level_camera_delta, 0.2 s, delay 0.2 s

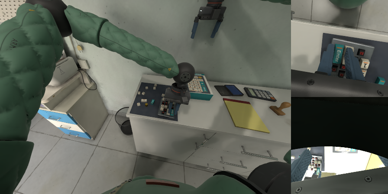R 326 140 637, 0 100 0, 99 0 11, 110. L 143 418 314, -6 98 -20, -96 -1 26, 21. Camera 466, 0 70 71, 100 0 0

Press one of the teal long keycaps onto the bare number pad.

R500500500500500500500 L501495500500500500498
